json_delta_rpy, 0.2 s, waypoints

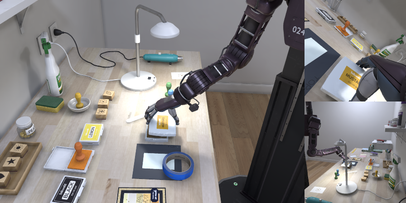R 353 -306 47, 6 -6 -100, 69 -72 9, 81, tips 2 -14 100, 18 90 103, 3 90 103, -11 100 96, -24 97 79. Camera 882 260 672, -54 -63 -57, -76 65 0

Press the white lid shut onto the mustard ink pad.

{"arm": {"position": {"x": 11.4, "y": -10.6, "z": -10.1}, "rotation": {"roll": -0.2, "pitch": -0.2, "yaw": 0.0}, "grip": 0.95, "thumb": {"thumb_x": -0.3, "thumb_y": 4.8, "thumb_z": 1.7}, "index": {"index_x": 0.5, "index_y": -1.9, "index_z": -0.2}, "middle": {"middle_x": -0.4, "middle_y": -4.5, "middle_z": 0.2}, "ring": {"ring_x": -0.1, "ring_y": 0.0, "ring_z": 0.0}, "little": {"little_x": 0.0, "little_y": 0.0, "little_z": 0.1}}}
